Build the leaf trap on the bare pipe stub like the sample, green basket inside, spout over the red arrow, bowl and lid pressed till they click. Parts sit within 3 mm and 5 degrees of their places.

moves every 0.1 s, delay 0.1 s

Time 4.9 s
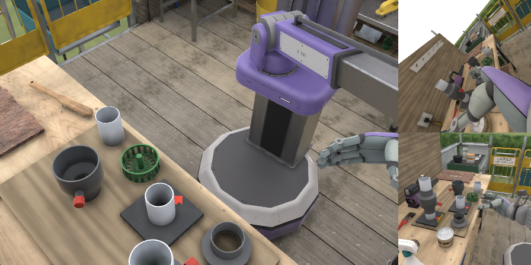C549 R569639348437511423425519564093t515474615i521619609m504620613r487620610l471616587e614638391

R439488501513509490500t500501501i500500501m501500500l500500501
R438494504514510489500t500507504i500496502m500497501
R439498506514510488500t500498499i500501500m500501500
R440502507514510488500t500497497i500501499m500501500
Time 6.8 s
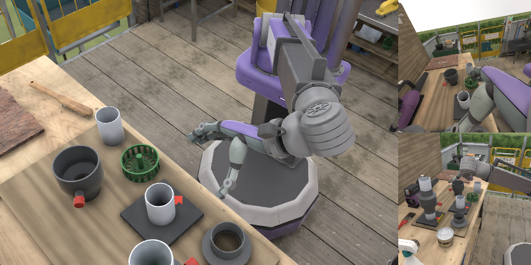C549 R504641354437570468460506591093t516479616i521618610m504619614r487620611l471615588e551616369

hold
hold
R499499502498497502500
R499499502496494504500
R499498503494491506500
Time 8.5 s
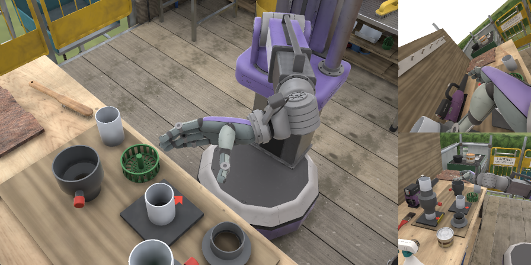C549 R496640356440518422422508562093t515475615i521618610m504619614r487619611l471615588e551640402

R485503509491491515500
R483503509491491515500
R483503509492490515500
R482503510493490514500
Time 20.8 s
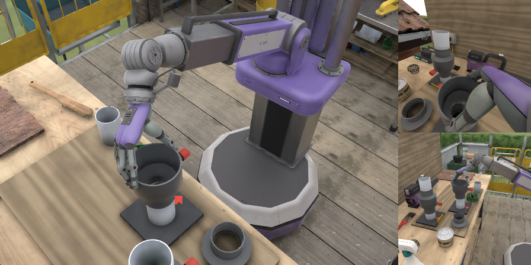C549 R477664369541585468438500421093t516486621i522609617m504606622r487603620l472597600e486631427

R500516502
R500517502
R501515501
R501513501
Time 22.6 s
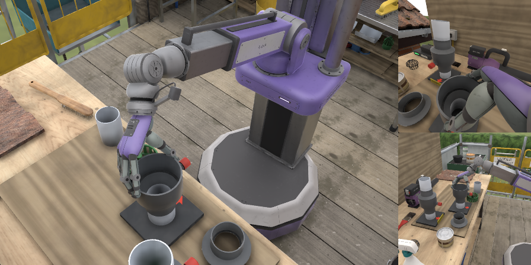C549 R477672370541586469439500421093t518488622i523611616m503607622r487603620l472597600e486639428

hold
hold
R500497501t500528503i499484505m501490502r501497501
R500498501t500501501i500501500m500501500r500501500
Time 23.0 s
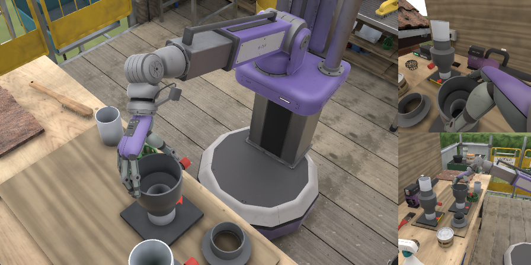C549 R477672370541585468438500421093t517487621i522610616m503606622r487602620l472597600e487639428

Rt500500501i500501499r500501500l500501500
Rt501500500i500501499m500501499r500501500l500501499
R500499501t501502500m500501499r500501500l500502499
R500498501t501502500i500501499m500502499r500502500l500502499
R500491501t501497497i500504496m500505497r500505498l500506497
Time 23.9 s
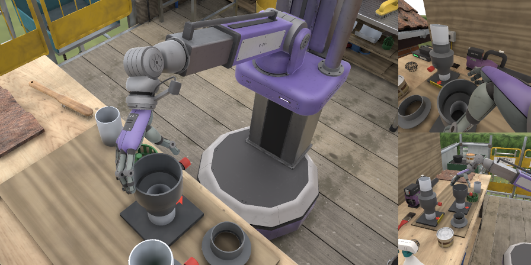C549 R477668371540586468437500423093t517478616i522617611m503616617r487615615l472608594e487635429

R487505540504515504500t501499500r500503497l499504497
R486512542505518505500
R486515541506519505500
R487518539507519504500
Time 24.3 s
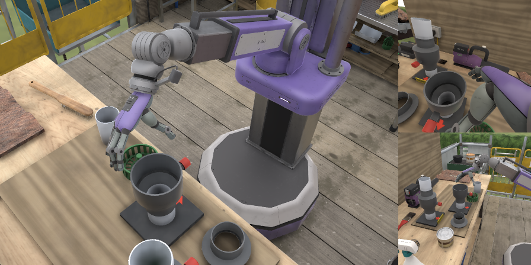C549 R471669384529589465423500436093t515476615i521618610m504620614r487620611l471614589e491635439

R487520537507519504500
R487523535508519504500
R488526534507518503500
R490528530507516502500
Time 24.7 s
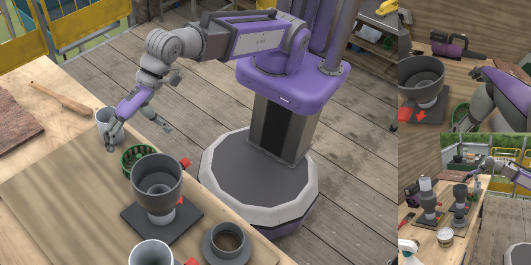C549 R465677398516593467410500457093t515475615i521618610m504620614r487620610l471614588e497640447

R491529525506514502500
R494525517505510502500
R497521510503507501500
R499512505
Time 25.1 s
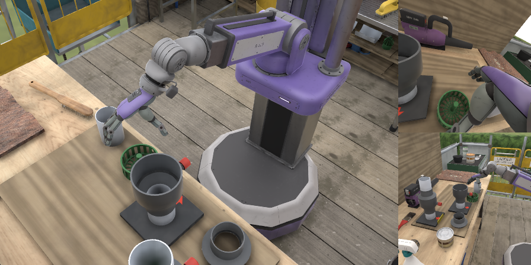C549 R461686408508596472403500474093t515475615i521618610m504620614r487620610l471614588e499649450

R499505502501501500500
hold
hold
hold
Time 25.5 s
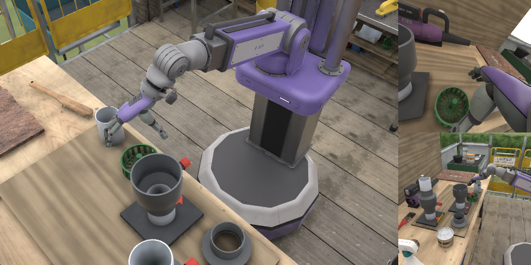C549 R460691409506596473402500478093t515475615i521618610m504620614r487620610l471614588e500651450

hold
hold
R500499500
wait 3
Ri500499501m500499500
Rt500503502i501496504m500497502r500492503l500499501
Rt500508505i502491507m501493505r500463508l501483511
Rt500513506i502487508m502489507r501434495l504449514
Rt502512505m502489507r503427471l508428493
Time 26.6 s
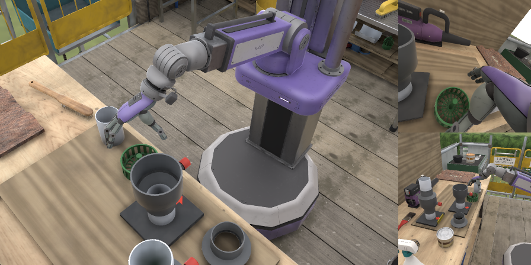C549 R460691409506596474402500478093t515478617i522614614m504617616r487608615l471610592e500651450

Rt503508503i501494503r504449462l509440474
Rl507467470
Rt501501500m500498501l503491484
Rt498500499m500499500r501499496l502497493
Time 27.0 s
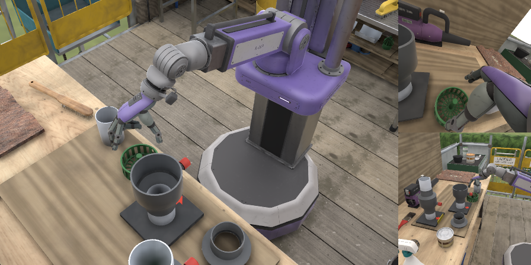C549 R460691409506596474402500478093t517490622i524604619m506606623r491533583l480535579e500651450

R501502500t497503500i500497501m500496500r500499497l502499496
R501505499t498507500i500494502m500493500r500499498
R501508498t499510500i500491503m500490500
R501509498t500511500i500490503m500489500
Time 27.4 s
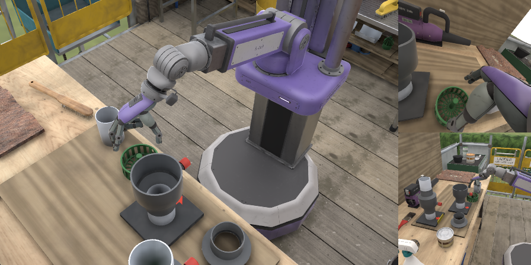C549 R460691409506596474402500478093t515492622i524602620m506603623r491532579l481533572e500652449

R501509499t500511500i500490502m500489500
R501509500t500511500i500489501m500489500
R500509500t500510500i500489501m500489500
R500510500t500507500i500489500m500489500
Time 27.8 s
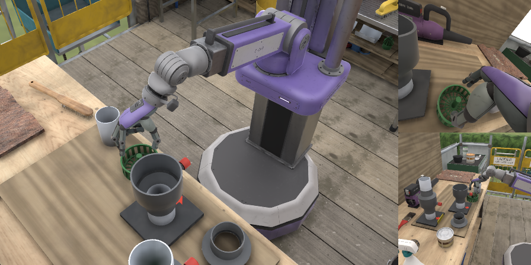C549 R461696408506596474402500478066t515507622i524588623m506588623r491531578l482532571e500655449

R500510500t500506500i500489500m500489500
R500510500t500505500i500491500m500495500
R500509501t500506500i500497500m500495500
R500509501t500507500i500497500m500497500
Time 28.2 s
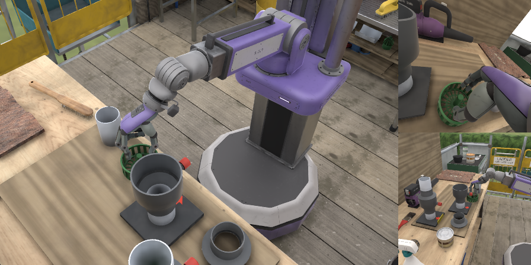C549 R461700408506596474402500478044t515515622i524574623m506575623r491531578l482532571e500658449

R500508501t500501499i500496499m500496499r500500499
R500508501t501517495i499488498m500489497r500499497l501500498
R500506501t499500500i500501500m500499500r500500499l501500500
Rt500501500i500502500m500501500
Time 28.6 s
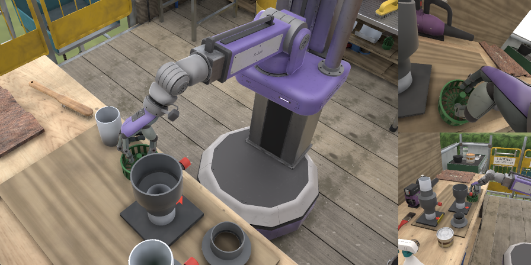C549 R461703408506596474402500478031t516523621i523568622m506570622r491531578l482532570e501661449

Rt499495502i500506501m500505502r500500501
Rt500499501
hold
Rt500502500i500499500m500498500
Rt500505500i500495500m500494500
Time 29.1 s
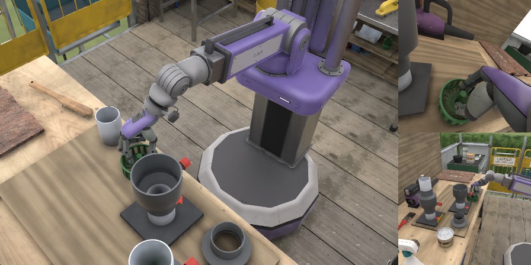C549 R461704408506596474402500478033t515523622i523572623m506572623r491531578l482532570e501662449

Rt500506500
Ri500495500m500494500
Rt500504500i500495500m500494500
Rt500504500i500495500m500494500
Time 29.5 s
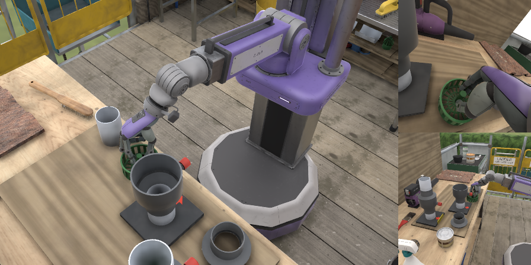C549 R461704408506596474402500478021t515529622i523566623m506565623r491531578l482532570e501662449

Rt500504500i500494499m500494500
Rt500505500i500495499m500494500
Rt500505500m500494499
Rt500499500m500499499
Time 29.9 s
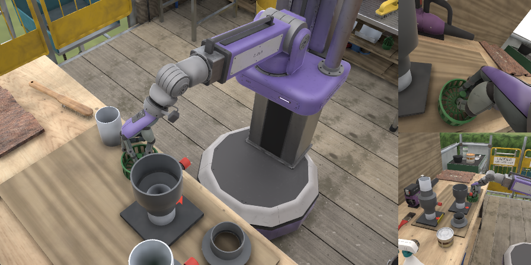C549 R461704408506596474402500478011t515533622i523560622m506558624r491531578l482532570e501662449

Rt500499499
Rt500506498i500502500m500496498
Rt501513496i500499500m500493498r500499497l501500498
Rt501517494i499496499m500491497r500499496l502499496
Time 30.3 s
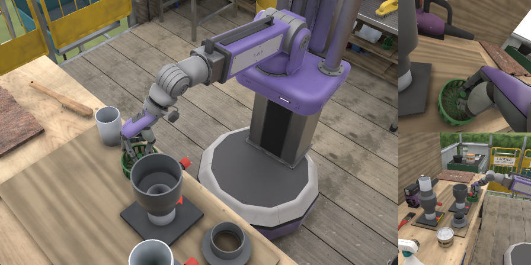C549 R461704408506596474402500478011t515533622i523560622m506557623r491531578l482532570e501662449

R500498501t501516494m499490496r500499496
R500490501r500499496l502499496
R500480501r500499496l501499496
R500467500t500514495i499495499r500499496l501499496
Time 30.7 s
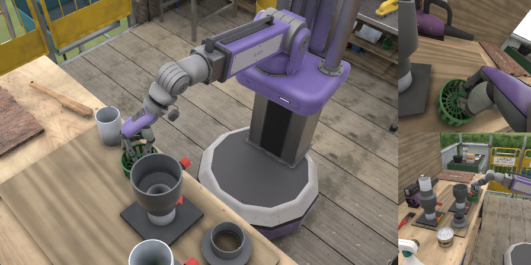C549 R461702408506596474402500478008t516536621i523560622m506557623r492530574l483531565e501661449

R500457499r500499496l501499496
R501447498501500501500i499494498r500499496l501500497
R502441497r500499496
R503438495r500499496l500501498
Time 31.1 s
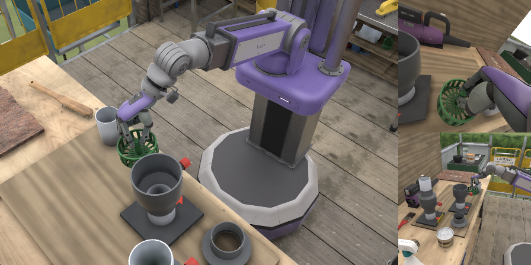C549 R461685407505597474402500478008t516536622i523560622m506557623r492529569l484530560e500648448

R504438492501500500500
R505439489501500501500r500500496l500501498
R507440485
R509443478
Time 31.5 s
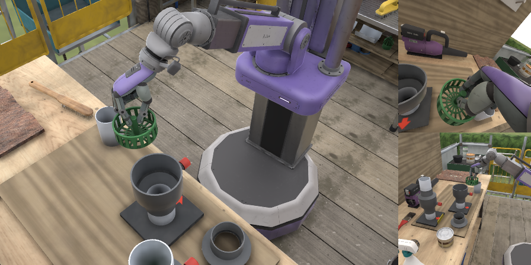C549 R463661403504597476402499478008t516536622i523560622m506557623r492528566l483531558e501628443

R513449470501500501500
R517463460t499513495r500501498
R521479452
R522500450500500500500
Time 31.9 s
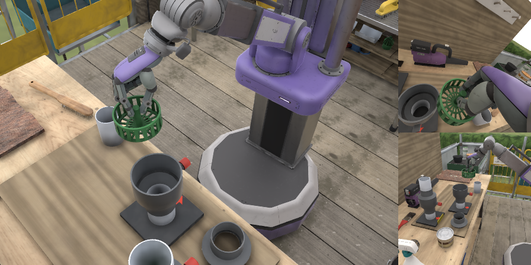C549 R469643390503597477402498479008t516536622i523560622m506557623r492528565l483531557e504610432

R521516453
R517525461500499500500
R513525472500499500500
R507521485
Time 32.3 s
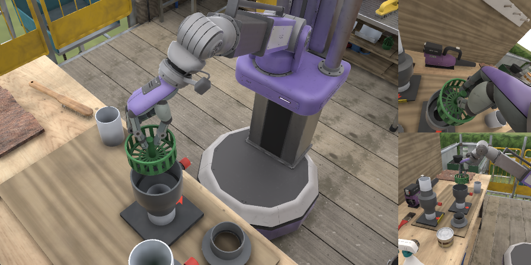C549 R477649373503597478402498478008t516536622i523560622m506557623r492529564l483531557e511613415

R503516494
R501508499
R500502501
hold
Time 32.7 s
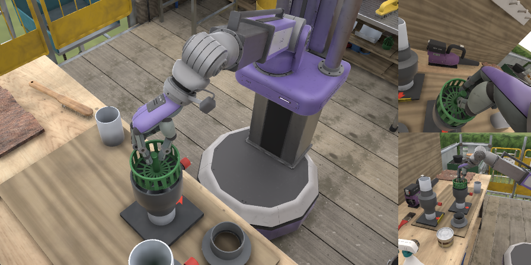C549 R478655370503597478403498478008t516536622i523560622m506557623r492529564l483531557e513619411

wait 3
R499499502
Rt498513496
hold
hold
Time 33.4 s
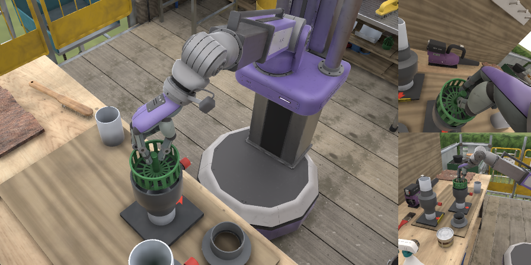C549 R478655370503597477403498478008t516536622i523560622m506557623r492529564l483531557e513619411

hold
R500500502501500502500
R500502502501500503500
R500505502
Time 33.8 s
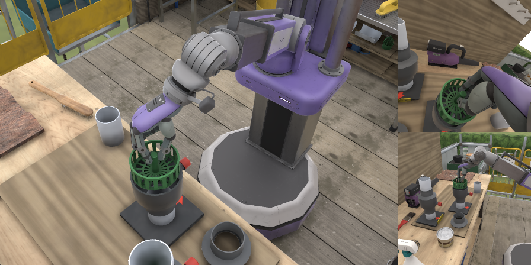C549 R478655370503597478403498478008t515535622i523560622m506557623r492529564l483531557e513619411

R500508502500500502500
R500509502
R500511502
R500515502
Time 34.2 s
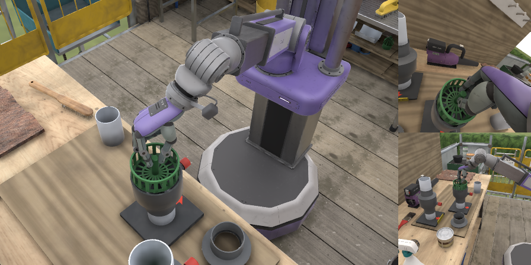C549 R478658370499598478403494478008t515535622i523560622m506557623r492529564l483531557e514622411

R500520501
R500523501
R499523501
R499519502
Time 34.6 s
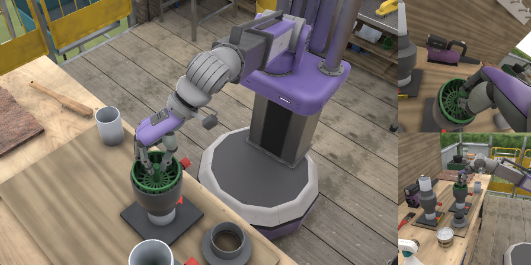C549 R478666370499598478403494478008t515535622i523560622m506557623r492529564l483531557e515629412

R499513502
R500508502
R500505502
hold
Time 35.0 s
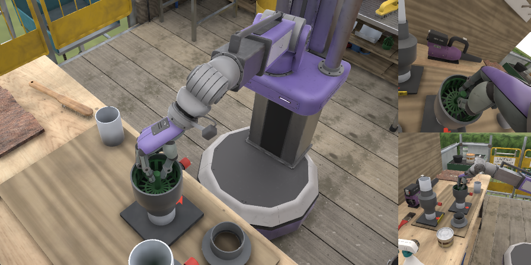C549 R478672370499598478403494478008t515535622i523560622m506557623r492529564l483531557e515634412

R500500501
hold
hold
hold
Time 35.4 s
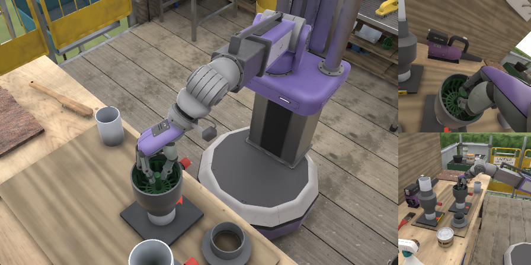C549 R478673370499598478403494478008t515536622i523560622m506557623r492529564l483531557e515635412

R499500502t499507498i500497500m500495498
R499501502t500501500i500501500m500500499r500500499
Rt500499500m500501500r499500500
Rr499500500
Rt500499500i500501500m500501500r500500499
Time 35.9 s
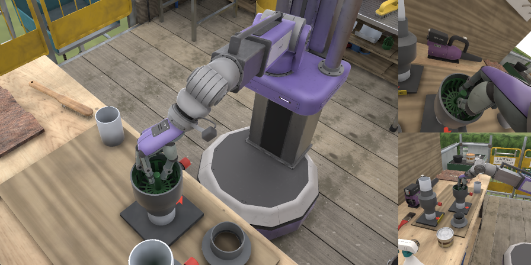C549 R478673370499598478403494478011t515534623i523562623m506558624r492529565l483531557e515635412

R500498501t500499500i500501500m500501500r501500500
R500491501t500495500i500506500m500505500l500500501
R500482501t500491499i500511500m500512499r500500503l500500502
R500475501t500489499i500514500m500513499r499502509l500500508
R503473500500501499500t500489500i501514500m500512500l500500506
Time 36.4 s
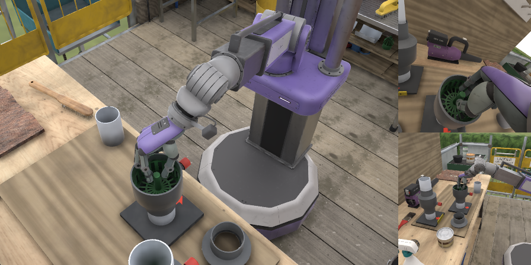C549 R478670370499598478403494478021t515529622i523567623m506564623r493529566l483531558e515633412

R512475496498502499500t500489500i501513500m501511500r499501506l499501509
R523480491497503499500t500490500i500511500m501510500r499500504
R536485486495504499500i500506500r499501503l500501502
R545490482494505498500i500502500r500501503l500501502
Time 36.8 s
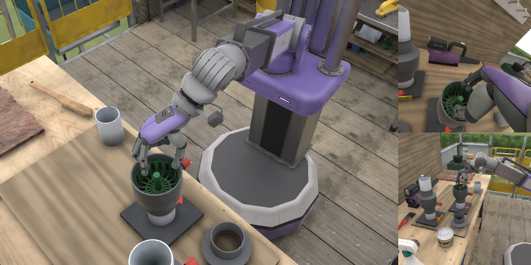C549 R482661368500597477402495480051t515516622i524584623m506580623r492530575l482531567e518625410

R551499480492507497500i500499500l500501502
R551508480492507497500i500498500l500501503
R547520481491508497500i500497500l500500502
R542530484491507497500i500497500
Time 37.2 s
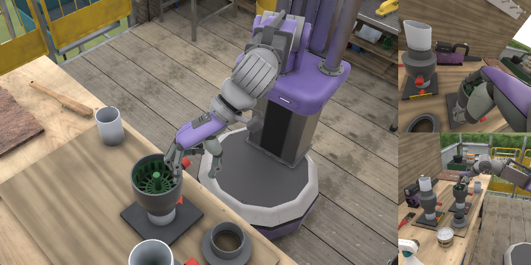C549 R501660361500595468401496489056t515513622i524586623m507583623r491531578l482532569e534625406

R533540488491507498500
R524546492492507498500
R515544496494506499500
R509539498495504499500
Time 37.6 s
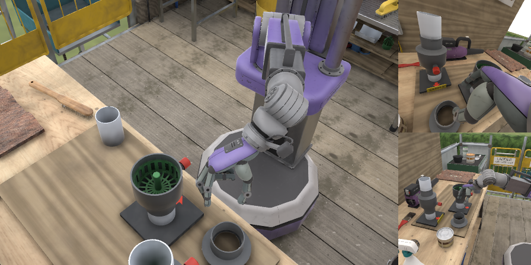C549 R515675355499590457400499499055t515513622i524583623m507583623r492531578l482532570e547640404

R504530500497502499500
R501522501498502499500
R500511502
hold
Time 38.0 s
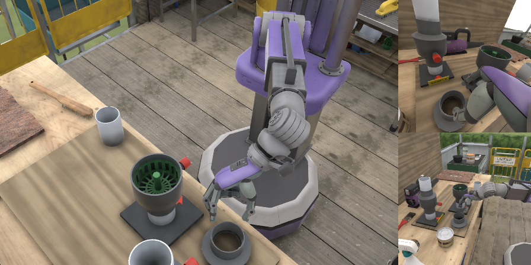C549 R518688354498588453400500504055t515513622i524583623m507583623r492531578l482532570e550651404

hold
hold
R499499501t500499500i500501500
Rt500495501i500506499m499503500r499501505l500500502
Rt500487501i499514498m499511501r498508523l499504513
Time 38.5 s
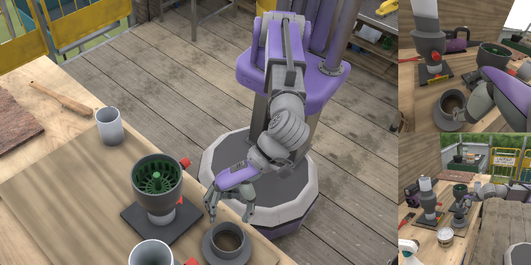C549 R518689354498588452400500504056t515512622i524583623m507583623r491531578l482532570e550653405

R500499501t500481501i498518497m498518501r496536541l494525531
Rt501483500i498514497m498518500r497561536l490553531
Rt501489499r498562517l491558516
Ri499503499m499506499r500534503l495542499
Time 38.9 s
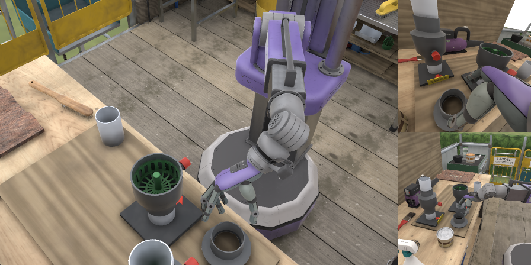C549 R518689354498588453400500504093t515493623i522602620m504602624r487576622l474568606e550653404

Rr500515498l500521493
Rr500508498l500510495
R499501498t500504500i500497501m500497500r500502498l501502499
R499505491t500503500i500499500m500499500
